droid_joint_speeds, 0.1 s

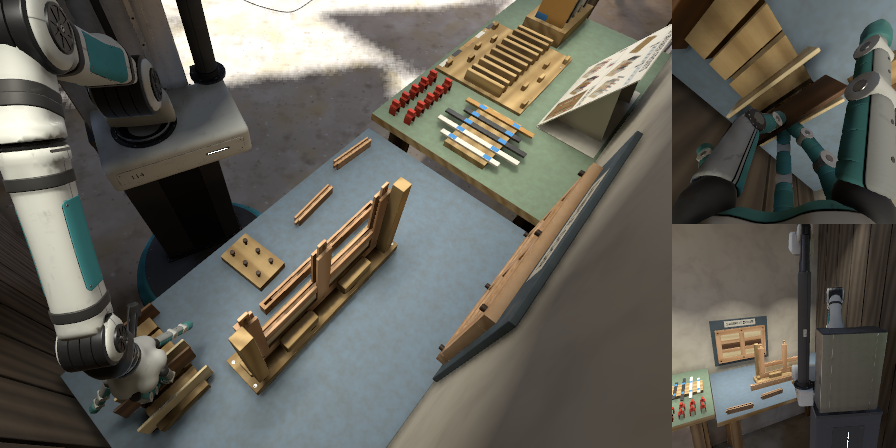R joints 16 35 104 0 41 -38, 572 -146 114, 1 0 -100, 93 37 0, 3, tips 0 -10 147, 107 -35 135, 6 7 147, -6 7 147, -103 -34 137. Torso joints 649. Base. Camera 845 70 934, -46 27 -85, 44 89 5

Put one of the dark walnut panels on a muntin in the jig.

[0.01, -0.13, 0.00, 0.00, 0.13, -0.01, 1.00, 0.000, 0.000, 0.000, -0.010, 0.005, 0.007, 0.000, 0.000, 0.000, 0.000, 0.000, 0.000, 0.012, 0.004, 0.007, -0.001, 0.000, 0.000, 0.00]
